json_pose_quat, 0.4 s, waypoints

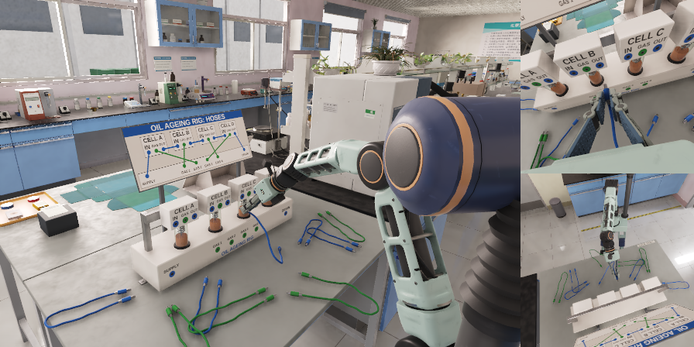R 727 44 221, 66 26 -70, 35 -94 -1, 12. Base. Camera -209 481 727, 83 -43 -34, -45 -89 2
{"arm": {"position": [0.727, 0.044, 0.221], "rotation": [0.074, -0.909, -0.160, -0.378], "gripper": 0.012}, "base": [0.000, 0.000, 0.000]}

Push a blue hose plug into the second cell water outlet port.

{"arm": {"position": [0.742, 0.048, 0.221], "rotation": [0.076, -0.908, -0.161, -0.379], "gripper": 0.000}}
